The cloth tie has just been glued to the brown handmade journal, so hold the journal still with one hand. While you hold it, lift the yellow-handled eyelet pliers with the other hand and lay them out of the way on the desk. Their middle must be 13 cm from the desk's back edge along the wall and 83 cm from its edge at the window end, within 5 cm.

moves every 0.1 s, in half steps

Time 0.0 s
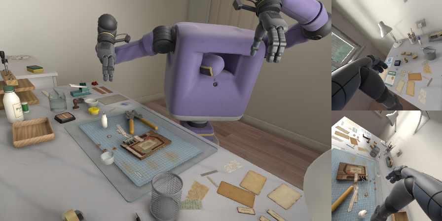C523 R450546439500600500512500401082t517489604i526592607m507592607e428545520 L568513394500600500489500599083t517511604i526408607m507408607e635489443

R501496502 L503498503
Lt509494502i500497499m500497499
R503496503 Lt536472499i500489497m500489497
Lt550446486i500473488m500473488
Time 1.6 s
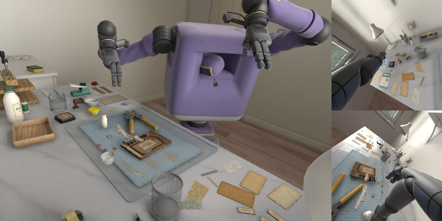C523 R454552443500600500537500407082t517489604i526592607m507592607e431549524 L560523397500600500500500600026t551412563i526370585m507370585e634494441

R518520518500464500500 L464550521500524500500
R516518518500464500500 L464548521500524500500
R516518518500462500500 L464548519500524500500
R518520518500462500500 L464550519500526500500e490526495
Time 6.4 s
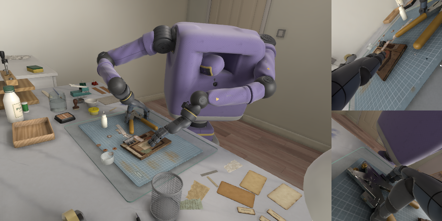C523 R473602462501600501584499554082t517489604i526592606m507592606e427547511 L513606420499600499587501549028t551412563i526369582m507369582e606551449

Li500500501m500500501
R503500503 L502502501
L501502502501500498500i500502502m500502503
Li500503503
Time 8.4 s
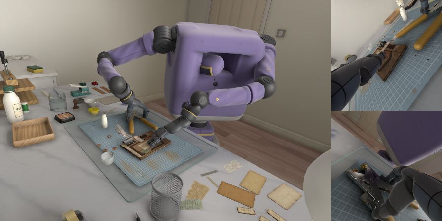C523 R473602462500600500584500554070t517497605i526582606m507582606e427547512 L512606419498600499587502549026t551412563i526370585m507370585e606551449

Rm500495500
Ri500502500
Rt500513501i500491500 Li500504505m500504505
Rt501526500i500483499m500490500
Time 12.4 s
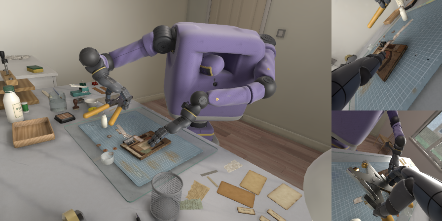C523 R455575435500600500595500470062t517501606i526579607m507579607e428549510 L512606419498600499587502549026t551412563i526370584m507370584e606551449

R460490432500534500500 Li500502502m500502502
R459492431501534502500 Li500502502
R461494430499534502500
R463496429498534501500 Li500503503m500503503
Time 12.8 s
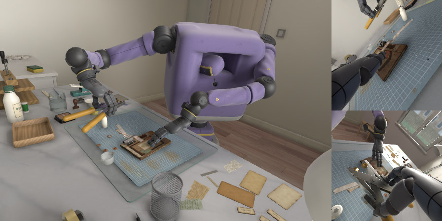C523 R446575419501600500584500446062t517501606i526579607m507579607e425544501 L512606419498600499587502549027t551412563i526370584m507370584e606551449

R463498427498534501500 Li500504504m500504504
R465500427499534502500 L505504503
R469500428499534502500 Li500505504m500504504
R474500439498530501500 Li500504504
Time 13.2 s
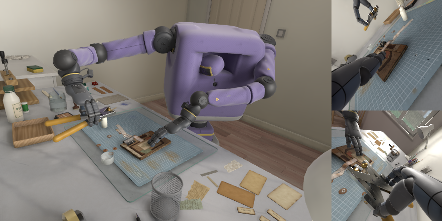C523 R438576402500600500567500426062t517501606i526579607m507579607e423535492 L512606419498600499587502549026t551412563i526370584m507370584e606551449

R477500448498526501500 Li500503503m500503503
R480502452498524501500e509508460 Li500502502m500502502
R478506444499528502500e522542454
R480510437498532501500e528546446 Li500502503m500502503
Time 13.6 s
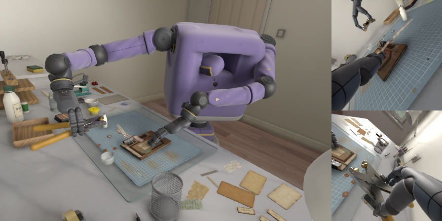C523 R432578390500600500550500413062t517501606i526579607m507579607e425536483 L512606419498600499587502549026t551412563i526370583m507370583e606551449

R482510437498534501500 Li500502503m500502503
R483512440499536502500
R485514446499536502500 Li500504505m500504505
R484516452498536501500 L505504503
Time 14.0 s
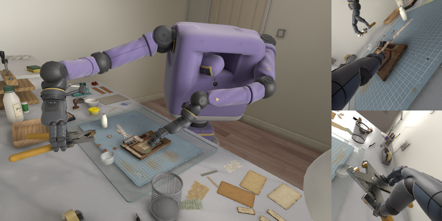C523 R427583377500600500524500403062t517501606i526579607m507579607e431542472 L512606419498600499587502549027t551412563i526370583m507370583e606551449

R487520460498536501500
R490522465499536502500 Li500506507m500505507
R491522469499536502500 Lm500506507
R493526475500536500500 Li500505506m500505506
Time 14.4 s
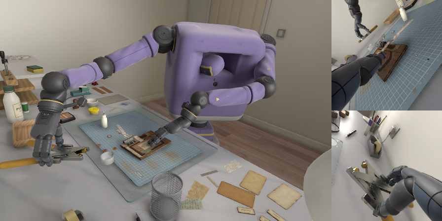C523 R424589368500600499496499400062t517501606i526579607m507579607e436546466 L512605419498600498587503549026t551412563i526371585m507371585e606551449

R494536481500530500500 L505506505
R499542488499522502500
R500536494499512502500
R500528500
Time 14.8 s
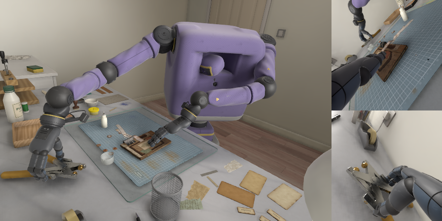C523 R423599366500600500482500402062t517501606i526579607m507579607e440550462 L512605419498600498587503549026t551412563i526371585m507371585e606551449

R501518504 L505504503
R503512503
R503504503 L505506505
Li500504504m500504504
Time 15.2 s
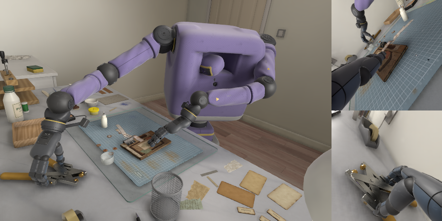C523 R424602366500600499482499402062t517501606i526579607m507579607e442552462 L512605419498600498587503549025t551412563i526371585m507371585e606551449

L505506503
L505504503
Lm500503504
R501498502 Li500503504
R501502502 L505506505
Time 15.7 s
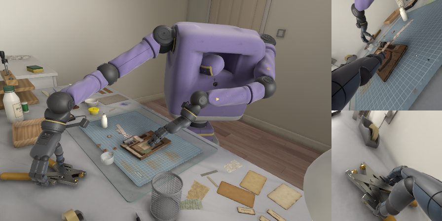C523 R423603366500600499482499402062t516501606i526579607m507579607e442552462 L512605419498600499587502549026t551412563i526371585m507371585e606550449

R502506501 Li500503503m500503503
R503508503 L505504503i500505505m500505505
R503494503
Li500503503m500503503
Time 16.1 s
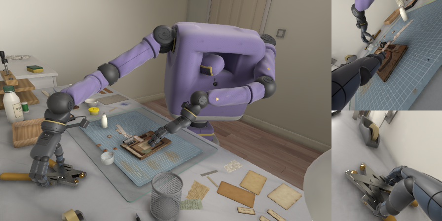C523 R424603366500600500483500402062t516501606i526579607m507579607e442552461 L512605419498600499587502549025t551412563i526371586m507371586e605550449

hold
R501494504t506534496i499475496
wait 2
R503496503t504521500i499485499m500492500
Rt500504500i500497500m500499500 Li500503504
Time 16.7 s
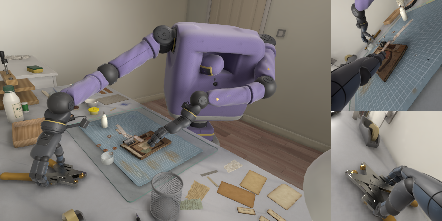C523 R424603366500600499483499402063t517501606i526579607m507579607e442552462 L512605419498600499587502549026t551412563i526371585m507371585e606550449

Rt500498500i500502500m500502500 Lm500503504
Rt500497500i500504500m500504500
Rt500495500i500508500m500507500 Li500503503m500503503
Rt501494500i500508500m500506500
Rt501493499i500505500
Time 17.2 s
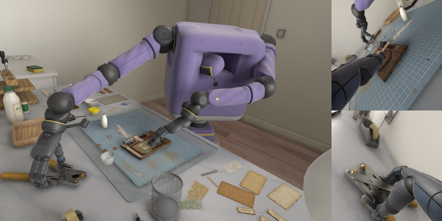C523 R424603366500600499482499402076t516495606i526587607m507587607e442552461 L512605419498600499587502549026t551412563i526371585m507371585e606550449

Rt501496499i500502500
Rt500499500 Li500503504m500503504
Li500504504
Rt500501501 Li500503504
L502502501i500503503m500503503
L501500502
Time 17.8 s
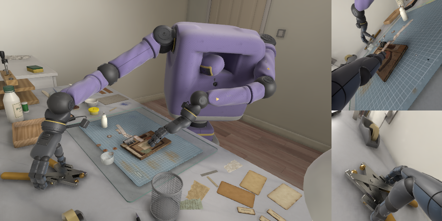C523 R424603366500600499482499402080t517492605i526588607m507588607e442552461 L512605419498600499587502549026t551412563i526371585m507371585e605550449

L500496500m500502503
R501492502 L498492501i500502503m500502503
R501478502 L500482500
R501460504 L501470502i500501501m500501501
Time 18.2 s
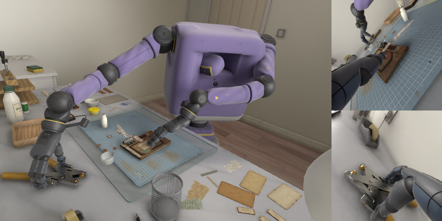C523 R424601366500600499482499402080t517492605i526588607m507588607e441551462 L512604419500600499587501549024t551412563i526373588m507373588e604549448

R502440506 L501454502i500499498m500498498
R504428513 L505442505i500498497m500498497
R506424529 L515436508i500498497m500498497
R508432541 L518440512
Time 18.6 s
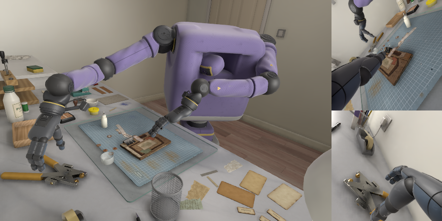C523 R424587369500600499483499402080t517492605i526588607m507588607e436547466 L513592419500600499587500549025t551412563i526371586m507371586e607545446

R507450540 L518456513
R506470527 L515474510
R504486513 L510488505e507490496
hold
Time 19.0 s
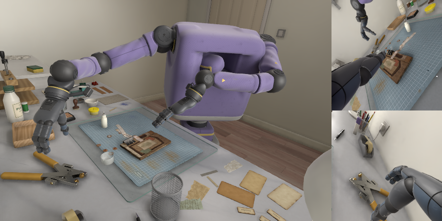C523 R425580374500600499483499402080t517492605i526588607m507588607e431543472 L516586421500600500587500549026t551412563i526370585m507370585e611542444

hold
hold
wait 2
L501498504
L499496504
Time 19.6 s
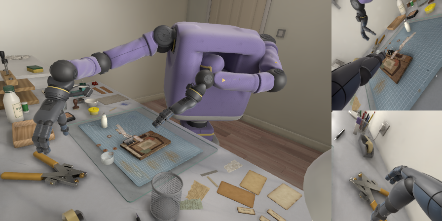C523 R425580374500600500483499402080t517492605i526588607m507588607e431543472 L516586421500600500587500549026t551412563i526370585m507370585e611542444

hold
hold
L502498501
hold
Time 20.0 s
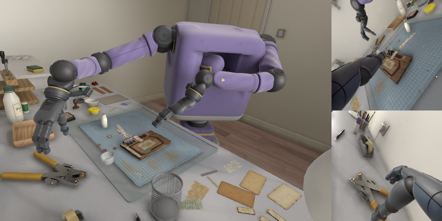C523 R425580374500600500483499402080t517492605i526588607m507588607e431543472 L515586421500600500587500549026t551412563i526370585m507370585e610541444

hold
hold
hold
hold
